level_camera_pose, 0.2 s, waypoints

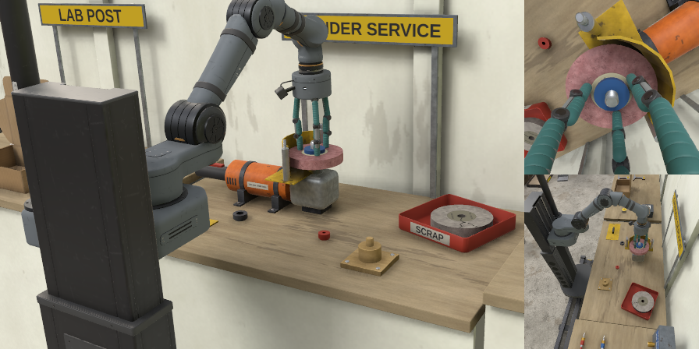R 102 573 1829, 0 100 0, -91 0 41, 64. Camera 753, -2 33 94, 100 6 0
R525643707500600500409500541064

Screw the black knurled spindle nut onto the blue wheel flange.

R525637707500600500407500538064
